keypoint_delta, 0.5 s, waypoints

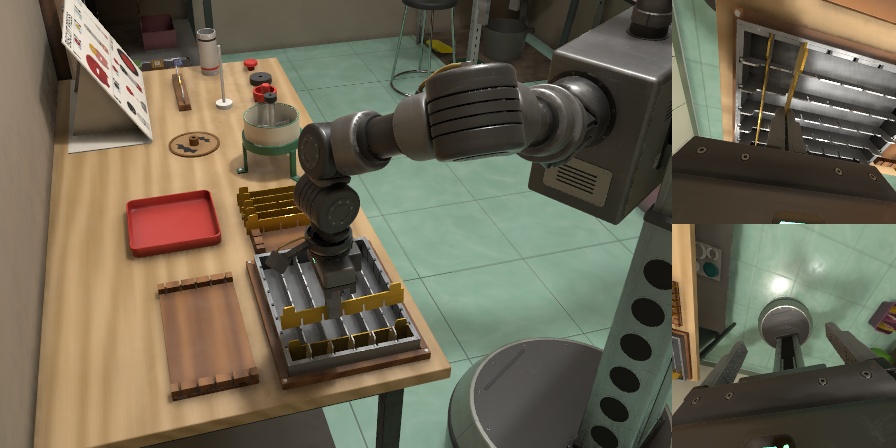R 339 493 1451, 0 100 0, 68 0 73, 110. L -2 759 836, 5 100 2, -28 -1 96, 1. Camera 826, 0 58 81, 100 0 0

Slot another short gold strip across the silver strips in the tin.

R500500500 L497513501501500493498499501
